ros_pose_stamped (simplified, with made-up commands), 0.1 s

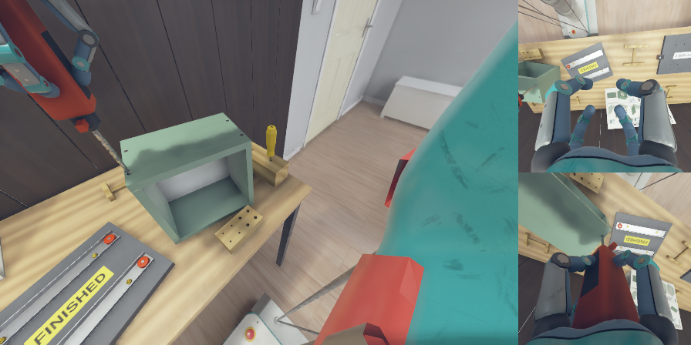R 443 -48 395, 4 4 -100, 29 96 5, 34, tips 0 -24 120, 24 0 120, 0 23 122, -24 0 121. L 339 292 522, -1 0 -100, -66 75 0, 48, tips 0 31 123, 31 0 123, 0 -30 123, -30 0 123. Base. Head -46 46. Camera 130 -58 462, 49 -50 -72, -72 -70 0
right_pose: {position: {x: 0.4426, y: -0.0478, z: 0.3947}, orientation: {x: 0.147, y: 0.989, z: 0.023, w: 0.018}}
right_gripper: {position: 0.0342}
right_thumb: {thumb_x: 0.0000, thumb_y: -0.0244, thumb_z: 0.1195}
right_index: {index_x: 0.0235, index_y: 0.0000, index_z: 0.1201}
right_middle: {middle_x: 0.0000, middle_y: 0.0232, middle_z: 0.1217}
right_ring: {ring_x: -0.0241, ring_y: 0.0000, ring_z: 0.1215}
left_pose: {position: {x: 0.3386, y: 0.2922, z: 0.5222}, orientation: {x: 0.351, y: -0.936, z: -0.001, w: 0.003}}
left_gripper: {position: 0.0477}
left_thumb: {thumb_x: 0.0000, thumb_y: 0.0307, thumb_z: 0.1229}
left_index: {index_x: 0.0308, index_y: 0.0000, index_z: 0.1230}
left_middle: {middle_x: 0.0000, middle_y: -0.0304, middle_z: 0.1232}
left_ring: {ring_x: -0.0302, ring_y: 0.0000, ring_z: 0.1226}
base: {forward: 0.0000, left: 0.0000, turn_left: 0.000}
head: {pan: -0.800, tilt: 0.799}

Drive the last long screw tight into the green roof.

right_pose: {position: {x: 0.4430, y: -0.0508, z: 0.3761}, orientation: {x: 0.154, y: 0.988, z: 0.021, w: 0.014}}
right_gripper: {position: 0.0194}
right_thumb: {thumb_x: 0.0000, thumb_y: 0.0160, thumb_z: 0.0888}
right_index: {index_x: -0.0244, index_y: 0.0000, index_z: 0.0722}
right_middle: {middle_x: 0.0000, middle_y: -0.0259, middle_z: 0.0687}
right_ring: {ring_x: 0.0259, ring_y: 0.0000, ring_z: 0.0681}
left_pose: {position: {x: 0.3405, y: 0.2921, z: 0.5217}, orientation: {x: 0.351, y: -0.936, z: -0.001, w: 0.004}}
left_gripper: {position: 0.0478}
left_thumb: {thumb_x: 0.0000, thumb_y: 0.0313, thumb_z: 0.1229}
left_index: {index_x: 0.0309, index_y: 0.0000, index_z: 0.1230}
left_middle: {middle_x: 0.0000, middle_y: -0.0311, middle_z: 0.1231}
left_ring: {ring_x: -0.0313, ring_y: 0.0000, ring_z: 0.1227}
head: {pan: -0.799, tilt: 0.799}
